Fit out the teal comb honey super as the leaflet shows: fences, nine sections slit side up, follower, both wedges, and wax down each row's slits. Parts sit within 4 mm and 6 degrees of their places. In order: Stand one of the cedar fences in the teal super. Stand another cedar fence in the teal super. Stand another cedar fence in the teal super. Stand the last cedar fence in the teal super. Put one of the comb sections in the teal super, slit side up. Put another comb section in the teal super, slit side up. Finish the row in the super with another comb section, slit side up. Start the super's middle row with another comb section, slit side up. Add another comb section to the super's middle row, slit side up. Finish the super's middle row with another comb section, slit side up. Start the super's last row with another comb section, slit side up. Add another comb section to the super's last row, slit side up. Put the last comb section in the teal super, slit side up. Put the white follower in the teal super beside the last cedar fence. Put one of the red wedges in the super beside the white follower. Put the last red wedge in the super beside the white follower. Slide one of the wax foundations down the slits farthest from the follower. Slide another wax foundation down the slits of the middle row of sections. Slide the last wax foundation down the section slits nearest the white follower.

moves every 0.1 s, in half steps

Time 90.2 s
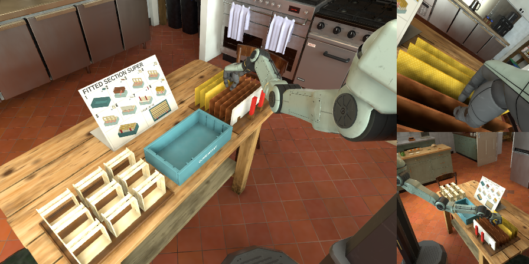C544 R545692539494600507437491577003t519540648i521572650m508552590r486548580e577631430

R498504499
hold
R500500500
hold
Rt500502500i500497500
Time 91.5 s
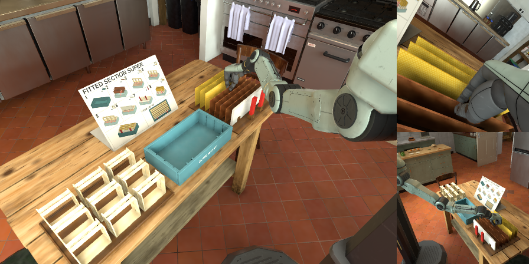C544 R545692539494600507437491577000t519545649i522564651m508552589r486549579e577631430

Rt501506498i501494498
Rm500500496r500500496
Rt501505499
hold
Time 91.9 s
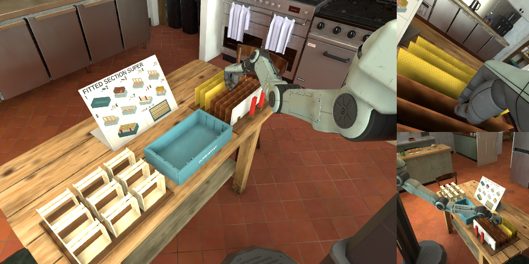C544 R545692539494600507437491577000t519546649i522564651m508552584r486549574e577631430

R500498500m500501498r500501499
R500486500
R500468500
R500444500
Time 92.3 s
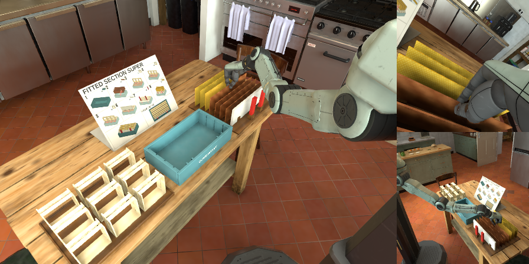C544 R545688539494600507437491577000t519546649i523564651m508553582r486549573e577631429

R499426497
R492412489
R480412477
R466432456
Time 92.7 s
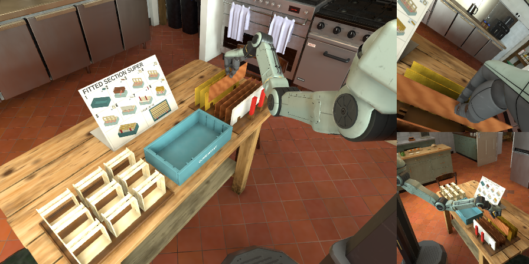C544 R542669536494599508437490577000t519546649i523564651m508553582r486550573e576633428

R451460437
R440482425
R436494418497500501500
R435500416
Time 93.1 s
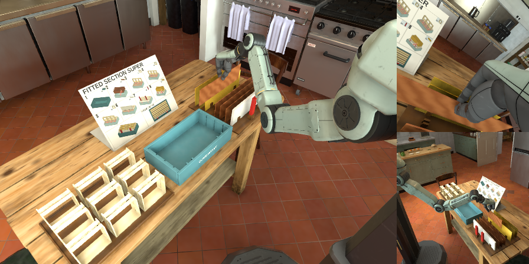C544 R529665519494599508438490578000t519546649i523564651m508553582r486550573e571644418

R433502415
R432502416
R432502416
R433502415497498501500
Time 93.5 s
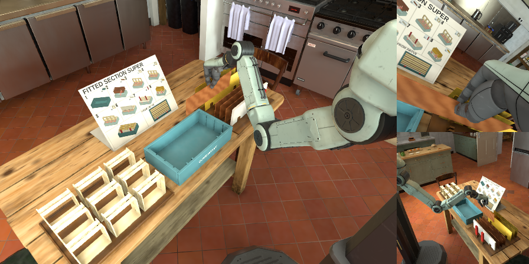C544 R515665501494599508438490578000t519546649i523564651m508553582r486550573e564653407

R433502415
R434502417497500501500
R434502417
R435500416
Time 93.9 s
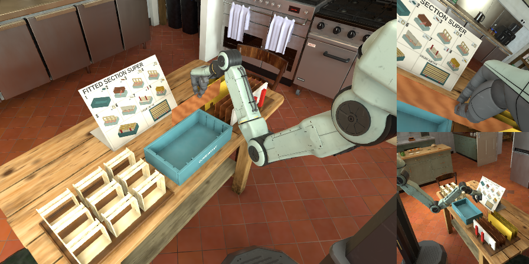C544 R502665485493599507438490578000t519546649i523564651m508553582r486550573e559659396

R435500416497498501500
R434500417
R436502418
R441508425
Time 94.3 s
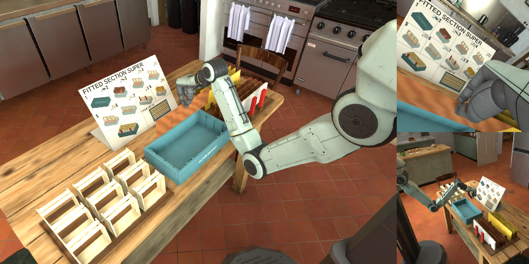C544 R486666464493600507437490577000t519546649i523564651m508553582r486550573e554663386

R449518436
R469524460
R489530486
R498522499499500502500
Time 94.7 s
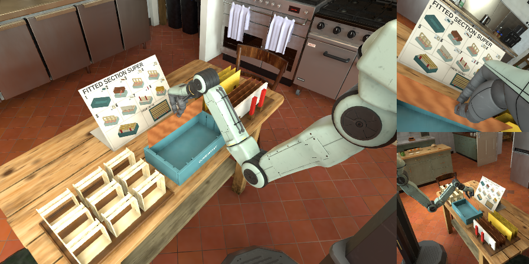C544 R480671457493600506437491577000t520546649i523564651m508553582r486550573e553666380

hold
hold
hold
R500506504499498502500
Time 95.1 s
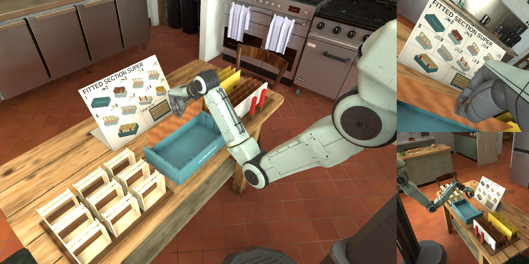C544 R480672457492600506437490577000t520546649i523564651m508553582r486550573e554666379

R498516508501498503500
R495518509501498503500
R494514508499498502500
R491508509
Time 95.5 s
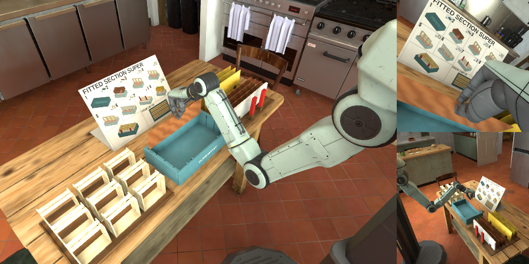C544 R480675459491599506436490576000t520546649i523564651m508553582r486550573e554666379

R487504512
R487500512500500500500
R490500511499500497500
R495498509497500496500
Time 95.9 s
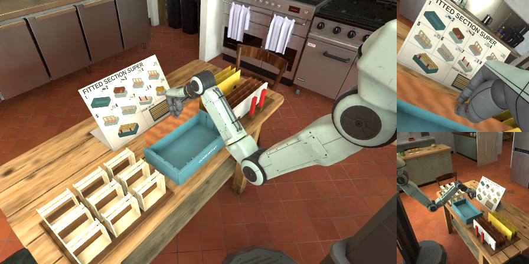C544 R477676461492600505436491576000t520546649i523564651m508553582r486550573e552665382

R500498509497500496500
R504500511
R506500510501502498500
R504502504503504499500
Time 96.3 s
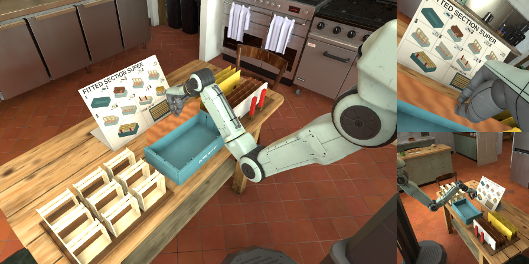C544 R478676464494600504437493577000t520546649i523563651m508553582r486550573e551663384

R500506500504504497500
R497508496504502496500
R494510495
R496512496504500497500
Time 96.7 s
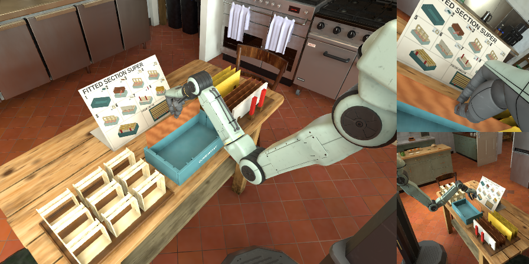C544 R477678463496600507437492578000t520546649i523564651m508553582r486550573e551664382

R498512495
R500508496
hold
hold
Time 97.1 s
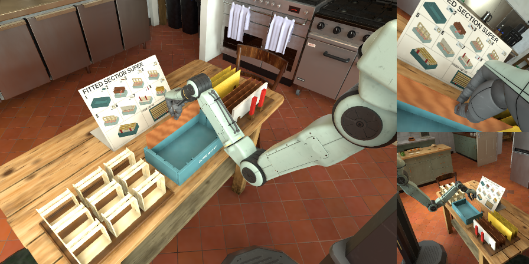C544 R477679462497600508437492578000t520546649i523564651m508553582r486550573e552665381

R500512500
R500526500
R501540498
R501548498
